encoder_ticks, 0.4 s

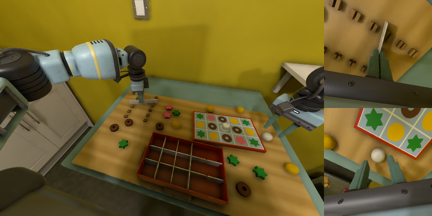R joints 132 49 -97 91 -84 90 -94, 566 -305 64, 0 0 -100, 71 71 0, 37. L joints 131 34 -103 76 99 -84 -30, 621 241 40, 0 0 -100, 94 33 1, 1. Torso joints 324. Base. Head 15 44. Camera 220 22 409, 70 19 -69, 27 -96 0
3545,2608,945,3078,1092,3070,977,37,3544,2437,876,2909,3172,1092,1703,1,324,0,0,2048,2224,2545

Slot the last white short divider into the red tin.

3551,2608,938,3079,1096,3068,977,37,3607,2434,879,2972,3210,1055,1830,0,323,0,0,2048,2225,2544
